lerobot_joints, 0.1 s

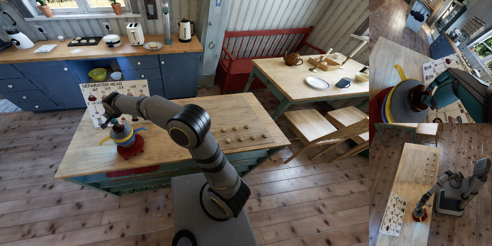R joints -37 33 16 76 -13 35 7, 441 437 227, 0 0 -100, 66 75 -1, 3, tips 13 27 104, 13 49 105, 5 37 55. Torso joints 559. Base. Head -8 52. Camera 14 149 724, 61 -9 -79, -15 -99 0
{"j1.pos": -36.6, "j2.pos": 33.4, "j3.pos": 15.6, "j4.pos": 75.9, "j5.pos": -13.1, "j6.pos": 35.3, "j7.pos": 6.6, "grip.pos": 4, "thumb_x.pos": 13.2, "thumb_y.pos": 26.9, "thumb_z.pos": 104.2, "index_x.pos": 13.5, "index_y.pos": 48.8, "index_z.pos": 105.4, "middle_x.pos": 5.4, "middle_y.pos": 37.0, "middle_z.pos": 54.5, "t1.pos": 559.2, "forward.pos": 0.0, "left.pos": 0.0, "turn_left.pos": 0.0, "pan.pos": -8.5, "tilt.pos": 52.0}

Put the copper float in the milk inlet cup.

{"j1.pos": -36.7, "j2.pos": 33.7, "j3.pos": 15.5, "j4.pos": 75.9, "j5.pos": -13.2, "j6.pos": 35.0, "j7.pos": 6.6, "grip.pos": 0, "thumb_x.pos": 13.9, "thumb_y.pos": 33.6, "thumb_z.pos": 102.4, "index_x.pos": 14.4, "index_y.pos": 42.2, "index_z.pos": 103.4, "middle_x.pos": 5.4, "middle_y.pos": 37.0, "middle_z.pos": 54.3, "t1.pos": 559.2, "forward.pos": 0.0, "left.pos": 0.2, "turn_left.pos": 0.0, "pan.pos": -8.5, "tilt.pos": 52.0}
